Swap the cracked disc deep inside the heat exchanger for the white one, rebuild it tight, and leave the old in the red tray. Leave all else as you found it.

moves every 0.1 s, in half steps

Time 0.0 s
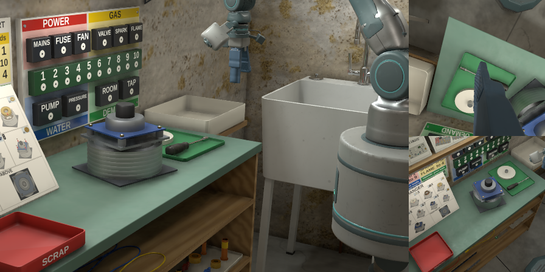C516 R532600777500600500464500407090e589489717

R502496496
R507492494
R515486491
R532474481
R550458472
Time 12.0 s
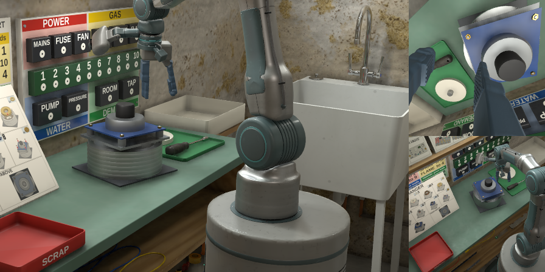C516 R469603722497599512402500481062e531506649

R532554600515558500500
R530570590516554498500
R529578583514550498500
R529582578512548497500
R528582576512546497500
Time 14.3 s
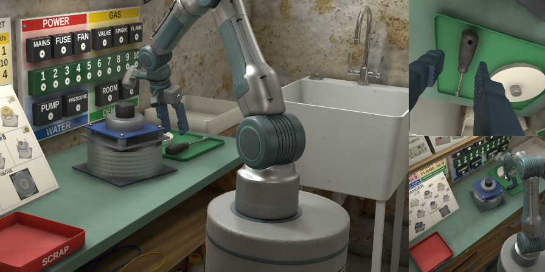C516 R481638758516596524415501553050e515520678

R510550502
R508550501502498501500
R506540501
R507530499
R506526496
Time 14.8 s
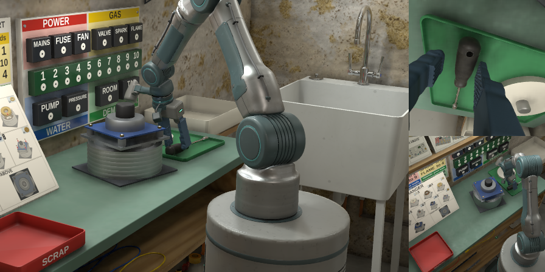C516 R483650759515596525414500552050e513524683

R506520496
R504512495
R503504497
R502500496
hold
R501498498500500500460
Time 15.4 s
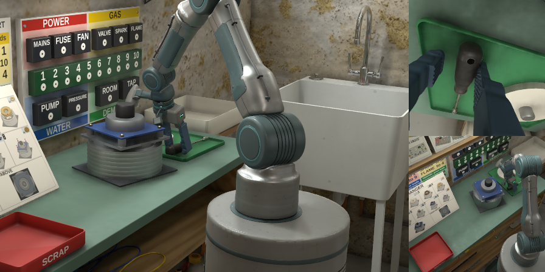C516 R484652758515596525414500552050e512525684

R501496498500500500460
R501496498500500500460
R501496498500500500462
hold
hold
hold
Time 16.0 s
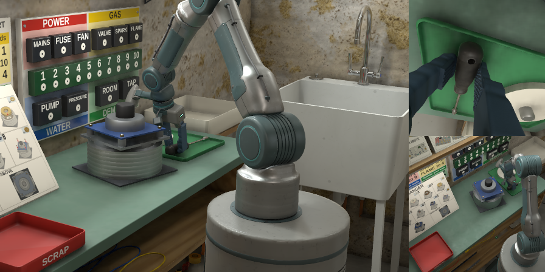C516 R484652758515596525414500552032e512525685

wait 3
R502484496
R502468495499500502500
R507440479498500505500
R513420460493500510500
R524412432490502517500
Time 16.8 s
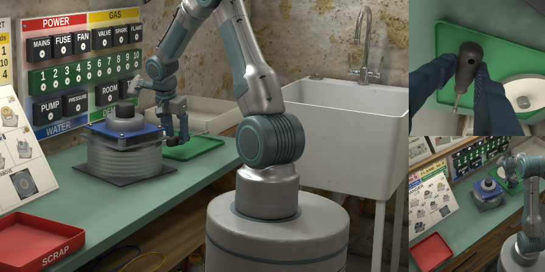C516 R485643755512597523414498552032e517519678

R529416414486502522500
R532418407482502525500
R531418406482502525500
R530416408482504527500
R525414408481504529500
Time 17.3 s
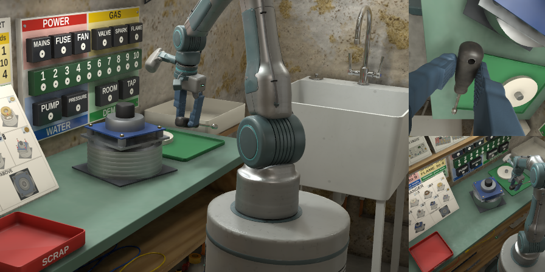C516 R492622733491599510417487555032e535507656

R521412413480504530500
R518412416480506530500
R510410419480508530500
R501408424481508533500
R490408430480508535500
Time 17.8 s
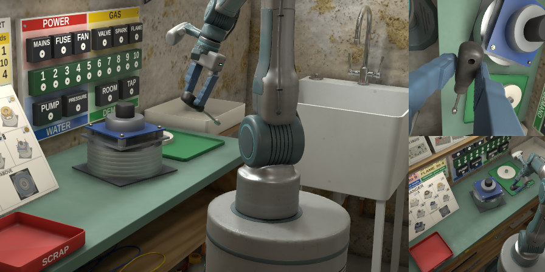C516 R495603715467594497425476562032e547503633

R480410436480510535500
R466412448478512534500
R458418457481512533500
R448424468481512533500
R441430474482512531500
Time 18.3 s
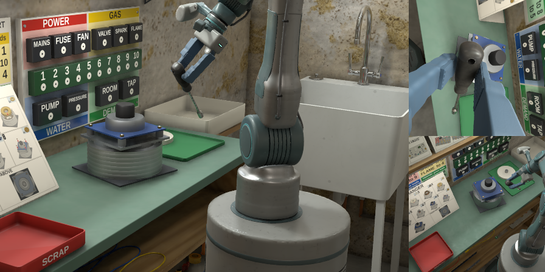C516 R486580701438577487443466575032e550503622

R436434482483512529500
R432440485485512528500
R429446493486512527500
R427450496487512525500
R426454500488512523500
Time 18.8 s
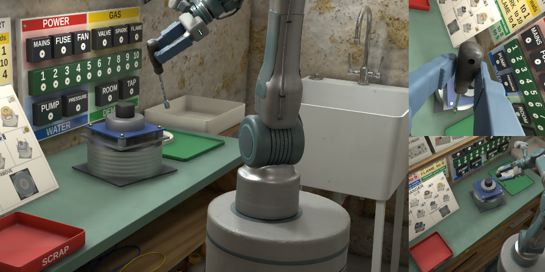C516 R468566698421559485459466585032e551503622

R426460500488514523500
R423466501486514522500
R422474503486514522500
R421484506488512521500
R422494507488512521500
